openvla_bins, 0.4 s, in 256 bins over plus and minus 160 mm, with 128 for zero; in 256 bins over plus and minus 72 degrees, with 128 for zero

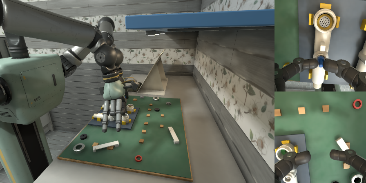R -60 99 565, 21 94 26, -21 30 -93, 29, tips 0 -24 129, 23 99 132, 0 22 131, -23 103 129. L -95 60 755, 2 93 37, -20 37 -91, 6, tips 0 13 129, 23 -82 143, 0 -11 131, -23 -82 143. Base. Camera 397, -2 -93 -37

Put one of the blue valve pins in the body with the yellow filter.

128 128 128 128 128 128 57 128 128 128 128 128 128 128 128 128 128 128 128 128 131 130 128 128 128 0 128 128 128 128 128 128 128 128 128 128 128 128 128 128 128
